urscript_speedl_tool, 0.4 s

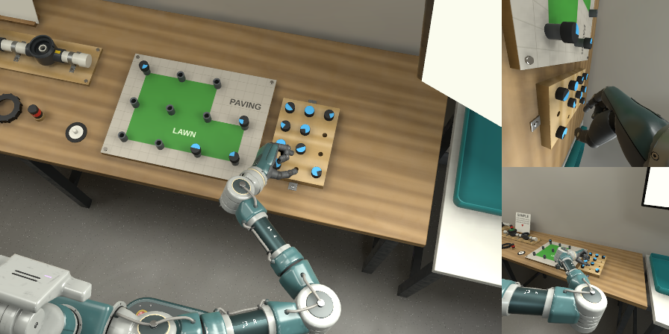R 17 1396 509, 80 59 13, -16 0 99, 22, tips 15 21 124, 15 73 126, 7 43 74, -10 40 66, -21 39 59. Base. Camera 1489, -6 94 33, 100 6 0

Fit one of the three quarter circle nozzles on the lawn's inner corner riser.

speedl(in_tool([-0.027, -0.042, 0.134, 0.19, -0.01, 0.14]), a=5)
rq_move(196)
set_thumb([0.000, 0.000, 0.000])
set_index([0.000, 0.000, 0.000])
set_middle([0.000, 0.000, 0.000])
set_ring([0.000, 0.000, 0.000])
set_little([0.000, 0.000, 0.000])
set_base([0.000, 0.000, 0.000])
